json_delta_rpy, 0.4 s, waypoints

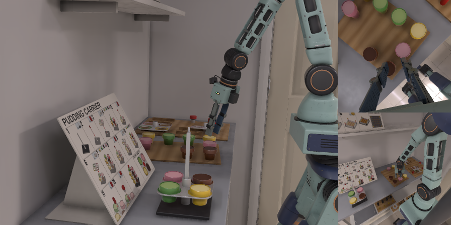R 387 -49 117, 23 -14 -96, -56 -83 -1, 38. Base. Camera 368 1407 474, 13 -97 -20, -99 -14 3

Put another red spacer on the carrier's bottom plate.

{"arm": {"position": {"x": 7.6, "y": -153.7, "z": 1.1}, "rotation": {"roll": -1.2, "pitch": -0.8, "yaw": -0.8}}}
